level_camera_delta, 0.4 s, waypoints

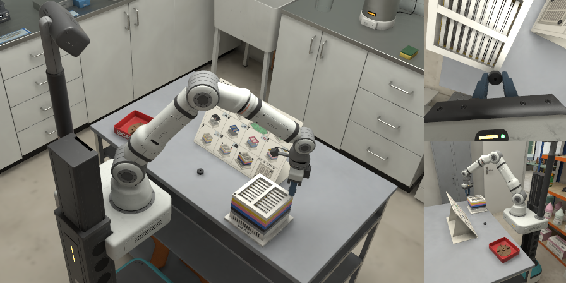R 354 1268 1249, 0 100 0, 26 0 97, 27. Base. Camera 2283, 4 65 76, 100 -6 0

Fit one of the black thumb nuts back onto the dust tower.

R500509500500500500490 B500500500
